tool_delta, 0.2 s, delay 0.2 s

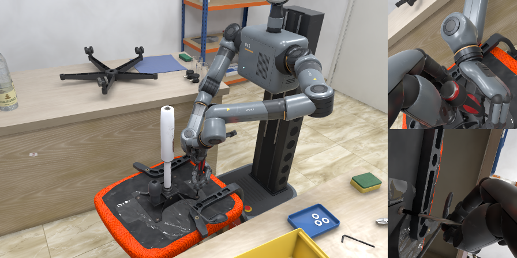R 40 891 961, -31 51 -80, 93 0 -37, 0, tips 16 41 123, 24 51 125, 6 50 125, -13 49 121. L 41 758 971, 1 100 1, 58 1 -82, 0, tips 10 -42 120, 25 -62 126, 6 -53 123, -14 -43 56. Camera 1584, 2 54 84, 100 -3 0

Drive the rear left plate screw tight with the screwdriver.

R500497501500500500500t501503499i500497499m500499499r500500500 L500502502499500499500t510475489i498523491m500511494r500500500
